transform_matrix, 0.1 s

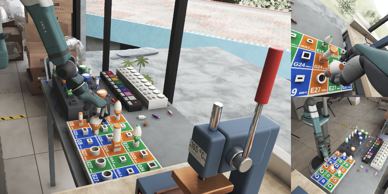R 352 492 183, 0 0 -100, 53 85 0, 27, tips 15 17 124, 15 75 125, 7 45 63. Base. Camera 1336 171 787, -80 43 -42, 44 90 10
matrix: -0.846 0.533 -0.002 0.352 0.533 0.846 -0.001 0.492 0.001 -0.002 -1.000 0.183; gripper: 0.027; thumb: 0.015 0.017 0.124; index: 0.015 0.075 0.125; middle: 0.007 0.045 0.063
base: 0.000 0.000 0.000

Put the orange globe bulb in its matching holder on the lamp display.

matrix: -0.839 0.544 -0.001 0.361 0.544 0.839 0.000 0.489 0.001 -0.001 -1.000 0.148; gripper: 0.012; thumb: 0.016 0.032 0.122; index: 0.017 0.060 0.122
